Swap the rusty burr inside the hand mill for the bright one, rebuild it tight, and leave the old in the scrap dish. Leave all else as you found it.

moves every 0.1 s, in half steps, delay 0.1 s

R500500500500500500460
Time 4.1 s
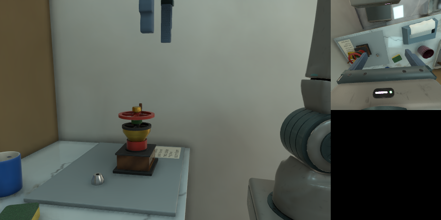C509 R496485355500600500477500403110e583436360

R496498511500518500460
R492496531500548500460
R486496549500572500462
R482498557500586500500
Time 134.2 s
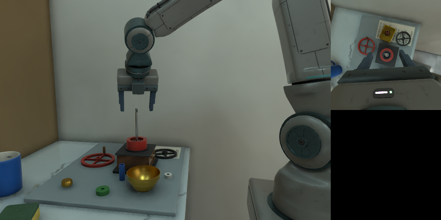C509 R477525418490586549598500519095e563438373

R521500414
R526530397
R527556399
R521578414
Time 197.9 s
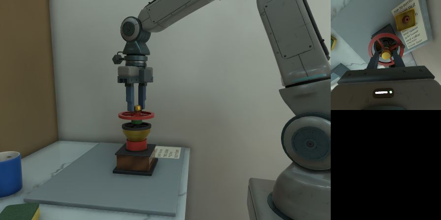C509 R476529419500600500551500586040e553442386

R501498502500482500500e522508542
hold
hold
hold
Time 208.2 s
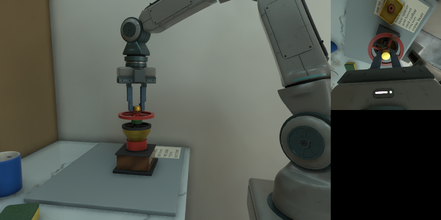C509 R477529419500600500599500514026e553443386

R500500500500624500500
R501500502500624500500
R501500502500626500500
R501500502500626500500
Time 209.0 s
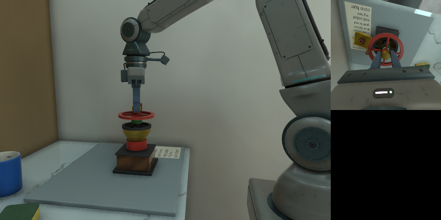C509 R477530419500600500492500400026e551442382

R501500502500624500500
R501500502500626500500
R501500502500626500500
R501500502500624500500
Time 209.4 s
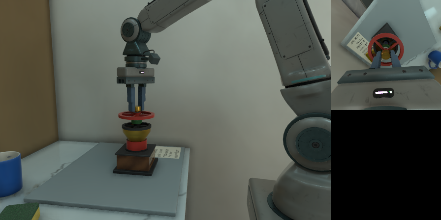C509 R477530419500600500417500444026e550442380

R501500502500624500500
R501500502500624500500
R501500502500624500500
R501500502498624501500
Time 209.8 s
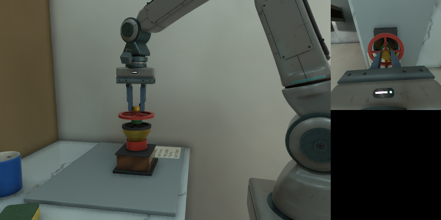C509 R477530419500600500402500518026e548442378

R501500502498624501500
R500500503500626500500
R500500503500626500500
R500500503500624500500
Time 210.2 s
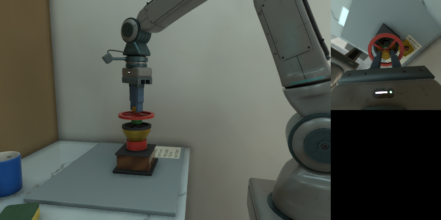C509 R477530419500600499463500593026e547442375

R500500503500618500500
R500500503500586500500
R500500503500550500500
R500500503500530500500
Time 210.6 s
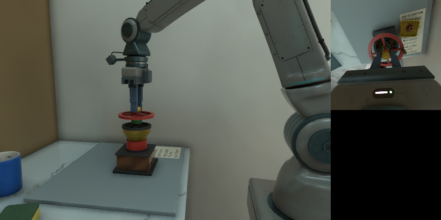C509 R477530419500600500533500595026e546442374

R501500502500526500500
R501500502500526500500e482504473
R501500502500526500500e466508453
R500500503500518500500e468508456
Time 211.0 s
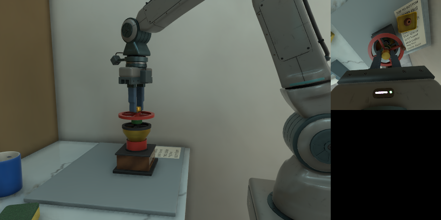C509 R477530419500600499551501586026e542443369

R500500503500508500500
hold
hold
R500500503500500500514
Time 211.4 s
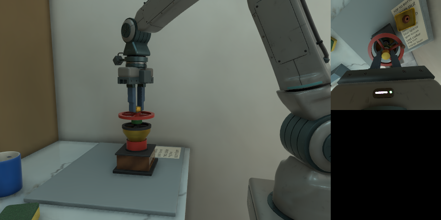C509 R477530419500600499556500583026e540443366

hold
hold
hold
R500500497500492500500
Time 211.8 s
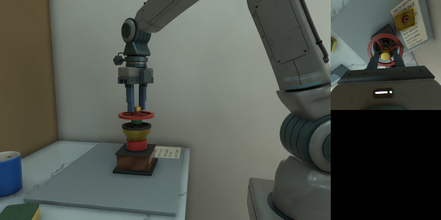C509 R477530420500600499556500583040e540444366

R502500499500462500500
R500500500500428500500
R500500500500400500500
R500498500501384502500
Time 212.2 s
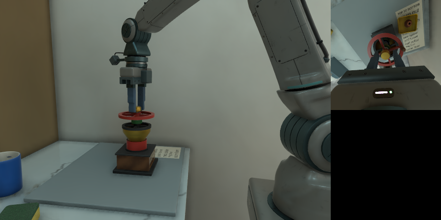C509 R477530420500600499524501597040e541443368

R500498500501378502500
R500500500500376500500
R500502500502376499500
R499500498502376499500
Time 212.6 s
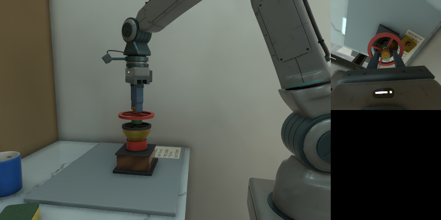C509 R477530419500600500441500581040e544442370

R500498500500376500500
R500498500500376500500
R500500500500376500500
R502500499500376500500
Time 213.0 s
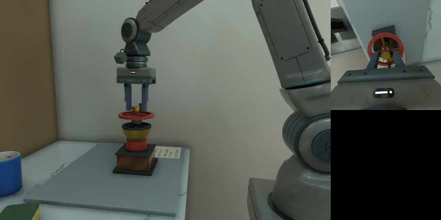C509 R477530419500600500400500505040e546442373

R500500500500376500500
R500500500502376499500
R500500500502374499500
R500500500500374500500
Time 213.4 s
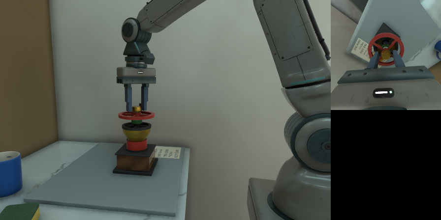C509 R477530419500600500434500425040e547442375

R501500502500376500500
R500500500502376499500
R499500498502376499500
R500500500500376500500
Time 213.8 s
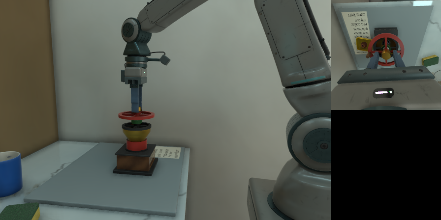C509 R477530419500600500506500400040e548442377

R501500502500376500500
R500500500500376500500
R499500498500376500500
R500500500500376500500
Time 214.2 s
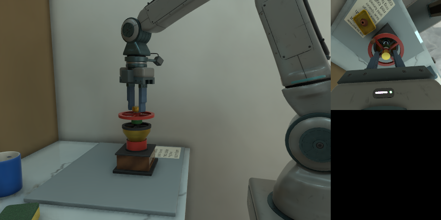C509 R476530419500600500587500451040e549442379

R501500502502376499500
R500500500500376500500
R500500500500376500500
R500500500501384502500
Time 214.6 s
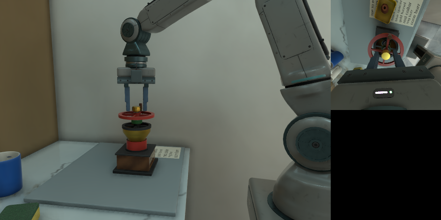C509 R477530419500600499593500537040e550442381

R502500499501418502500
R500500497500452500500
R500500500500470500500
R498502501500474500500e506504516
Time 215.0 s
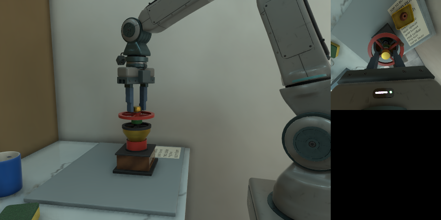C509 R477530419500600500561500579040e551442382

R500502500500474500500e517506538
R501500502499474498500e525510555
R501498502500482500500e521508543
hold
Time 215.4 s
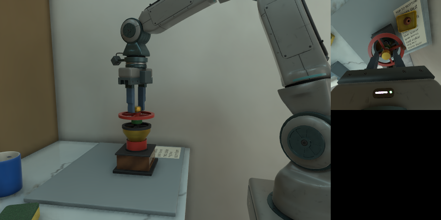C509 R477530419500600500545500589040e555444391

hold
R499500498
R500500500500500500460
hold
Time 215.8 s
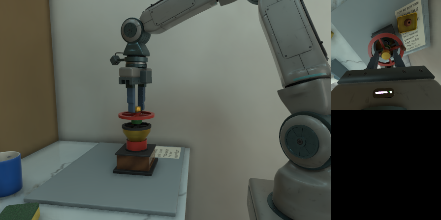C509 R477530419500600500544500590039e555444391

hold
hold
R500500500500502500500
R500500500500528500500
R500500500500562500500
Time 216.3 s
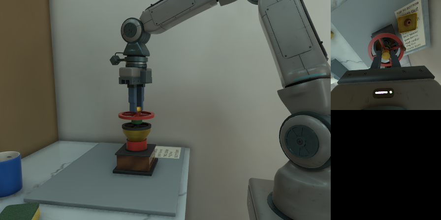C509 R477530419500600500546500589026e555444391

R500500500500592500500
R500500500498612501500
R500500500498622501500
R500500500498624501500
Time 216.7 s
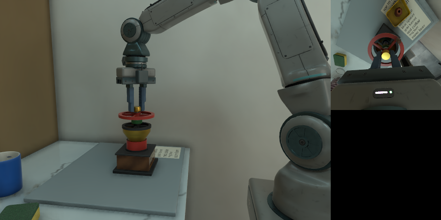C509 R477530419500600500592500539026e554443388

R500500500500624500500
R500500500500624500500
R500500500498624501500
R500500500500626500500
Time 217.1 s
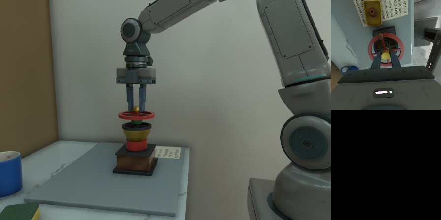C509 R477530419500600500589500453026e552442385

R501500502500626500500
R501500502500624500500
R501500502500624500500
R500500500500624500500
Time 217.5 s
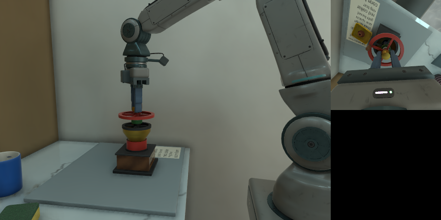C509 R477530419500600500519500402026e551442382

R500500500500624500500
R500500500500624500500
R500500500500624500500
R501500502500624500500
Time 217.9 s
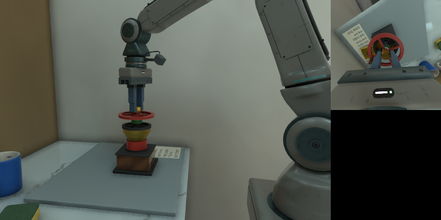C509 R477530419500600500436500424026e549442380

R501500502500626500500
R501500502500626500500
R501500502500624500500e499500496
R500500500500624500500
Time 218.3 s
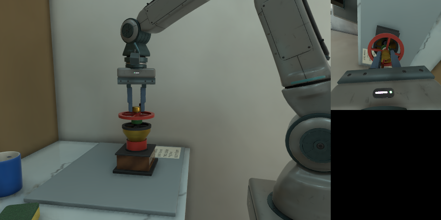C509 R477530419500600500400500503026e548442378

R501500502500624500500
R500500503501624502500
R500500503501624502500
R500500503500626500500
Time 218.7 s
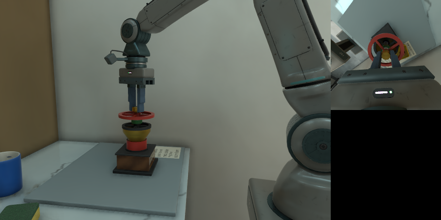C509 R477530419500600500439500579026e547442376

R498500501500626500500
R500500503501622502500
R500500503501594502500
R500500503500558500500
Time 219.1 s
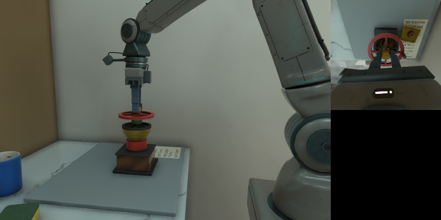C509 R477530419500600500520500598027e546442374

R500500503500538500500
R501500502500530500500
R501500502500530500500e484502475
R501500502500530500500e467506452
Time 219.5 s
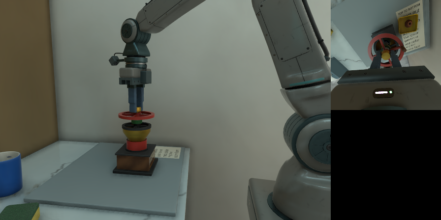C509 R477530419500600499543500591027e545442374

R498500501503522500500e468508453
hold
R501500502500504500500
hold
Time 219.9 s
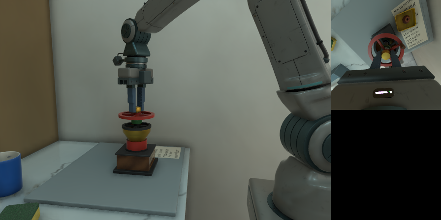C509 R477530419500600500555500583027e541444366

hold
R501500502500500500513
hold
hold
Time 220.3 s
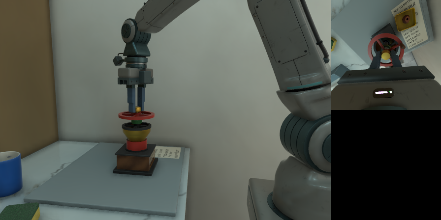C509 R477530420500600500556500583040e541444366

R499500498
R499486498
R499460498e506496492
R503430497e515492484
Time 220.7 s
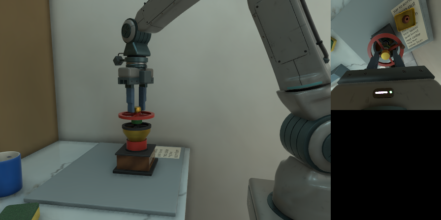C509 R477528420500600500556500583040e541443366

R510402494e523490478
R525402486e533488474
R540426476e545484470
R552450469e552484466
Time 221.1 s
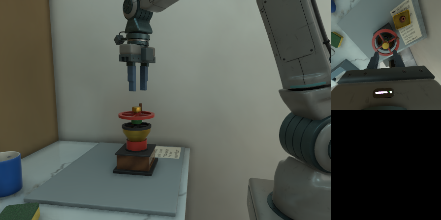C509 R480510418499600500556501583040e548440361

R554466468e552486466
R549480471e547490468
R537492479e535492476
R519498489e517496486
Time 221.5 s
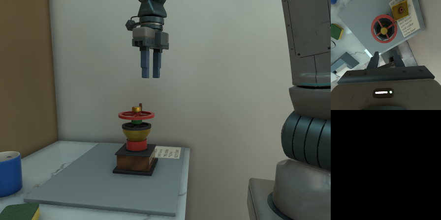C509 R490504411499600500556501583040e558438355

Re503500495
hold
hold
R500500500
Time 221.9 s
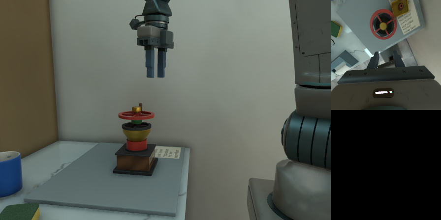C509 R492504411500600499556501583040e559438354

hold
hold
hold
hold
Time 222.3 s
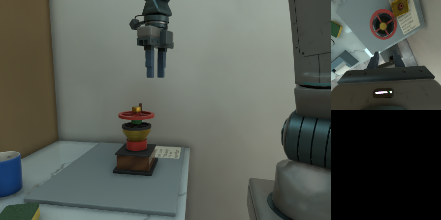C509 R492504411500600499556501583040e558438354

hold
hold
hold
hold
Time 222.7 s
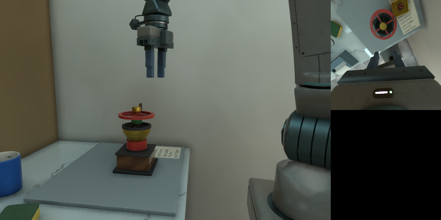C509 R492504411500600499556501583040e558438354

done
